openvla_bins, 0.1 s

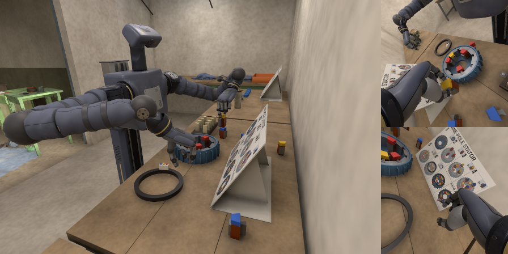R -23 112 652, 4 93 36, 95 -15 28, 18, tips 15 24 125, 15 70 126, 6 43 74, -10 40 66, -21 39 60. L 167 -64 1044, 1 95 32, 68 -24 69, 10, tips 15 -29 124, 15 -65 125, 7 -44 63, -10 -43 56, -22 -42 51. Base. Camera 505, -4 -93 -36

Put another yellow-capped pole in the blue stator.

128 128 128 128 128 128 49 128 128 128 128 128 128 128 128 128 128 128 128 128 128 128 118 129 128 129 154 138 0 128 128 128 128 128 128 128 128 128 128 128 128 128 128 128 128 128 128
